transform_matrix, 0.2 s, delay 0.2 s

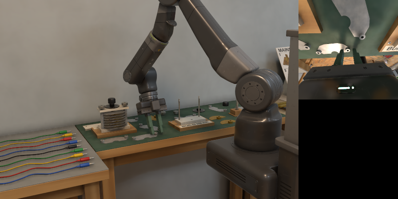R 424 193 19, -38 -2 -93, 6 -100 0, 28. Base. Camera -826 749 494, 89 -38 -25, -40 -92 -3
matrix: 0.924 0.061 -0.378 0.424 0.056 -0.998 -0.023 0.193 -0.379 0.000 -0.925 0.019; gripper: 0.028
base: 0.000 0.000 0.000

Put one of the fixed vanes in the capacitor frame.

matrix: 0.924 0.061 -0.377 0.424 0.057 -0.998 -0.022 0.193 -0.378 -0.001 -0.926 0.019; gripper: 0.000
